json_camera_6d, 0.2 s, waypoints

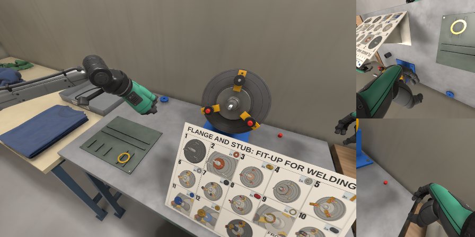R 593 63 547, 1 73 69, 33 -65 69, 33, tips 15 23 125, 24 71 125, 6 71 125, -10 40 66, -21 39 60. L -116 -65 562, 11 -23 97, -61 -78 -12, 30, tips 15 -24 124, 23 -69 125, 7 -69 125, -10 -40 66, -21 -39 60. Base. Head 9 40. Camera 566, -1 -75 -66
{"right": {"position": [0.593, 0.063, 0.547], "rotation": [-0.945, -0.219, 0.243, 0.327, -0.651, 0.685], "gripper": 0.033, "thumb": [0.015, 0.023, 0.125], "index": [0.024, 0.071, 0.125], "middle": [0.006, 0.071, 0.125], "ring": [-0.010, 0.040, 0.066], "little": [-0.021, 0.039, 0.060]}, "left": {"position": [-0.116, -0.065, 0.562], "rotation": [-0.785, 0.578, 0.222, -0.610, -0.784, -0.118], "gripper": 0.030, "thumb": [0.015, -0.024, 0.124], "index": [0.023, -0.069, 0.125], "middle": [0.007, -0.069, 0.125], "ring": [-0.010, -0.040, 0.066], "little": [-0.021, -0.039, 0.060]}, "base": [0.000, 0.000, 0.000], "head": [0.161, 0.700]}

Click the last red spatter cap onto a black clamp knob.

{"right": {"position": [0.591, 0.063, 0.548], "rotation": [-0.945, -0.218, 0.244, 0.327, -0.651, 0.685], "gripper": 0.033, "thumb": [0.015, 0.023, 0.125], "index": [0.024, 0.071, 0.125], "middle": [0.006, 0.071, 0.125], "ring": [-0.010, 0.040, 0.067], "little": [-0.020, 0.039, 0.060]}, "left": {"position": [-0.117, -0.066, 0.563], "rotation": [-0.785, 0.579, 0.221, -0.611, -0.783, -0.117], "gripper": 0.030, "thumb": [0.015, -0.024, 0.124], "index": [0.023, -0.069, 0.125], "middle": [0.007, -0.069, 0.125], "ring": [-0.010, -0.040, 0.065], "little": [-0.021, -0.039, 0.060]}, "base": [-0.004, -0.004, 0.026], "head": [0.160, 0.700]}
